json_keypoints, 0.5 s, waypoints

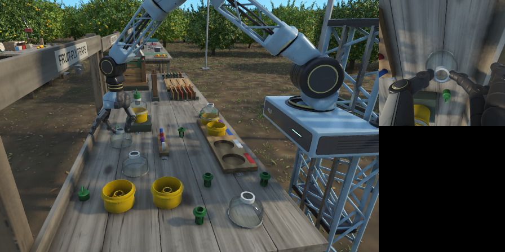R 775 -243 82, 0 0 -100, 100 10 0, 31, tips 0 -29 175, 30 114 165, 0 26 178, -30 114 165. Base. Camera 570 778 518, -10 -92 -39, -99 10 1
{"arm": {"points": [774.7, -242.1, 201.9, 749.4, -245.0, 81.9, 800.5, -240.1, 82.0], "thumb": [0.0, -29.0, 175.4], "index": [30.3, 114.3, 165.2], "middle": [0.0, 25.7, 177.5], "ring": [-30.3, 114.2, 165.1]}, "base": [0.0, 0.0, 0.000]}

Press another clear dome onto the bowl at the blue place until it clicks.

{"arm": {"points": [709.0, -250.3, 260.6, 691.2, -252.5, 140.5, 727.7, -249.0, 140.7], "thumb": [0.0, -18.8, 172.6], "index": [30.3, 99.0, 174.9], "middle": [0.0, 9.7, 172.4], "ring": [-30.3, 98.9, 174.9]}}
